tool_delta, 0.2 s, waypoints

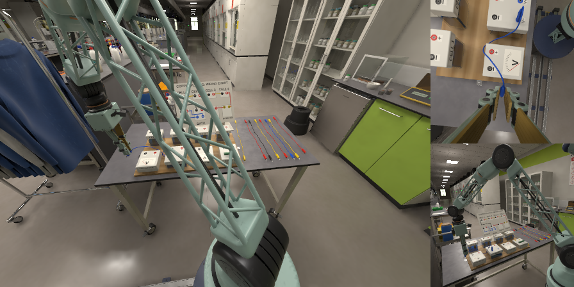R -473 509 573, 7 100 0, 9 -1 -100, 12. Base. Camera 645, 0 63 78, 100 0 0

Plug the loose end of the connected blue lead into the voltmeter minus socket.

R512503487499535505488 B500500500
